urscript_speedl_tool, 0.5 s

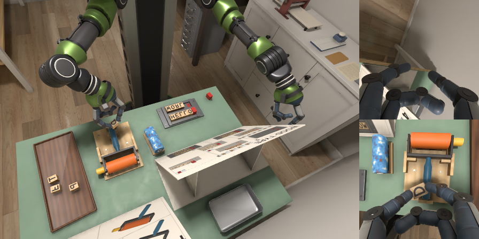R -167 610 356, 20 95 -25, -84 3 -55, 0, tips 0 -19 145, 12 18 146, -12 -22 98. L 461 573 374, 28 87 -40, 60 -48 -63, 8, tips 0 24 146, 12 -23 147, -12 21 97. Base. Camera 719, 10 85 52, 99 -12 0

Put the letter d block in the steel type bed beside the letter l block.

speedl(in_tool([0.058, -0.255, 0.033, 0.30, -0.03, -0.73]), a=5) # right
rq_move(255) # right
set_thumb([0.000, 0.000, 0.000]) # right
set_index([0.000, 0.000, 0.000]) # right
set_middle([0.000, 0.000, 0.000]) # right
speedl(in_tool([0.000, 0.000, 0.000, 0.00, 0.00, 0.00]), a=5) # left
rq_move(239) # left
set_thumb([0.000, 0.000, 0.000]) # left
set_index([0.000, 0.000, 0.000]) # left
set_middle([0.000, 0.000, 0.000]) # left
set_base([0.000, 0.000, 0.000])
